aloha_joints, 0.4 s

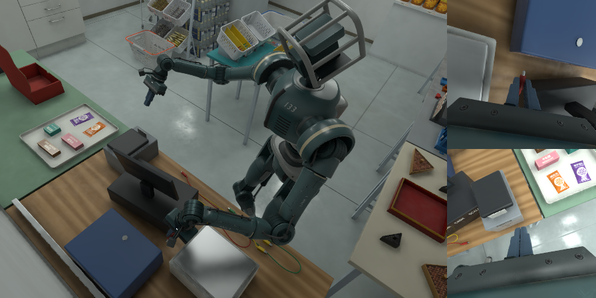R joints 39 47 -17 85 61 -82 -15, 579 -380 216, 48 22 -85, 42 -91 0, 0. L joints 35 27 -23 85 39 -88 56, 571 249 111, 32 -15 -93, 54 -78 31, 10. Torso joints 467. Base. Camera 614 706 1080, -26 -63 -74, -95 28 10
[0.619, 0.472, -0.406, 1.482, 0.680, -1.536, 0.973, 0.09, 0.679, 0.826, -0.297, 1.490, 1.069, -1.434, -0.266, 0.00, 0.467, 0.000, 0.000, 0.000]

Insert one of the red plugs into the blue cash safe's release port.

[0.711, 0.324, -0.471, 1.146, 0.607, -1.338, 0.910, 0.00, 0.679, 0.826, -0.296, 1.491, 1.069, -1.435, -0.265, 0.05, 0.467, 0.000, 0.000, 0.000]
